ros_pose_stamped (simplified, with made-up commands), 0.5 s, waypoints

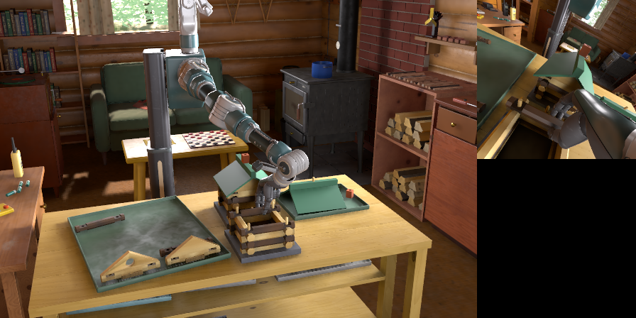R 242 -656 95, -23 -1 -97, -16 99 3, 19, tips 14 30 124, 23 63 125, 6 64 125, -10 43 56, -22 42 51. Base. Camera 9 -2161 810, 10 94 -34, 99 -11 -2
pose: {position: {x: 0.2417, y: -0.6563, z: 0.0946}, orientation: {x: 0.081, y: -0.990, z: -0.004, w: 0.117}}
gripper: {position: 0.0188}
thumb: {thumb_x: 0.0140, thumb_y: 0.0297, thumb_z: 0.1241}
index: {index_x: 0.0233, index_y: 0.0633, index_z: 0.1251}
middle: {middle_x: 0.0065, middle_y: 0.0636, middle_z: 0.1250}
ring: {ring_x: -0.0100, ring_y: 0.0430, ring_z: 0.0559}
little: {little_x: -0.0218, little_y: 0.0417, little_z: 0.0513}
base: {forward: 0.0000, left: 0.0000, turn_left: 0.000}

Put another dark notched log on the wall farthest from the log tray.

pose: {position: {x: 0.2415, y: -0.6572, z: 0.1001}, orientation: {x: 0.081, y: -0.990, z: -0.003, w: 0.117}}
gripper: {position: 0.0256}
thumb: {thumb_x: 0.0139, thumb_y: 0.0267, thumb_z: 0.1242}
index: {index_x: 0.0232, index_y: 0.0669, index_z: 0.1253}
middle: {middle_x: 0.0066, middle_y: 0.0668, middle_z: 0.1247}
ring: {ring_x: -0.0100, ring_y: 0.0420, ring_z: 0.0579}
little: {little_x: -0.0217, little_y: 0.0397, little_z: 0.0553}
